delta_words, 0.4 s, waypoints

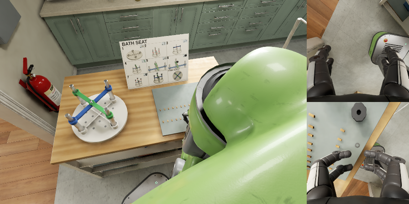R 212 737 330, 0 100 -1, 62 0 -79, 26, tips 19 -21 130, 18 21 131, -18 21 130, -18 -21 130. L -444 894 -257, 0 100 0, 67 0 74, 126, tips 18 74 147, 18 -74 147, -18 -74 147, -18 74 147. Base. Head -40 57. Camera 1630, 0 84 54, 100 0 0

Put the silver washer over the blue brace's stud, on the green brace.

R down 56 away 1 tipaway 0 open 1t500500500i500500500m500500500r500500500 L right 0 B500500500
